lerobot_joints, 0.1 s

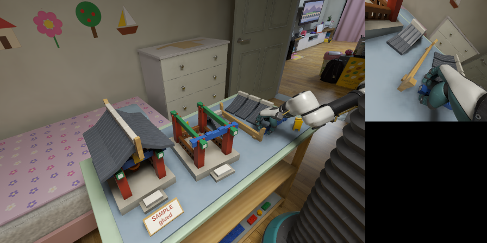R joints -33 10 106 -36 -67 87, 198 -386 34, -2 -10 -99, 36 -93 8, 31, tips 14 24 124, 24 70 125, 6 70 125, -10 41 60, -22 40 55. Torso joints 435. Base. Camera 661 210 545, -12 -83 -55, -98 18 -7
{"j1.pos": -33.3, "j2.pos": 10.0, "j3.pos": 106.2, "j4.pos": -35.9, "j5.pos": -67.5, "j6.pos": 86.5, "grip.pos": 33, "thumb_x.pos": 14.5, "thumb_y.pos": 23.7, "thumb_z.pos": 124.3, "index_x.pos": 23.6, "index_y.pos": 69.8, "index_z.pos": 125.3, "middle_x.pos": 6.2, "middle_y.pos": 70.2, "middle_z.pos": 125.4, "ring_x.pos": -9.9, "ring_y.pos": 41.2, "ring_z.pos": 60.3, "little_x.pos": -21.9, "little_y.pos": 40.2, "little_z.pos": 55.2, "t1.pos": 434.6, "forward.pos": 0.0, "left.pos": 0.0, "turn_left.pos": 0.0}

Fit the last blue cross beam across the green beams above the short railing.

{"j1.pos": -33.8, "j2.pos": 10.4, "j3.pos": 109.4, "j4.pos": -35.0, "j5.pos": -69.7, "j6.pos": 85.1, "grip.pos": 32, "thumb_x.pos": 14.6, "thumb_y.pos": 23.5, "thumb_z.pos": 124.3, "index_x.pos": 23.6, "index_y.pos": 69.9, "index_z.pos": 125.3, "middle_x.pos": 6.2, "middle_y.pos": 70.8, "middle_z.pos": 125.5, "ring_x.pos": -9.9, "ring_y.pos": 40.2, "ring_z.pos": 65.3, "little_x.pos": -20.7, "little_y.pos": 39.3, "little_z.pos": 58.6, "t1.pos": 434.6, "forward.pos": -0.3, "left.pos": 0.1, "turn_left.pos": 0.0}
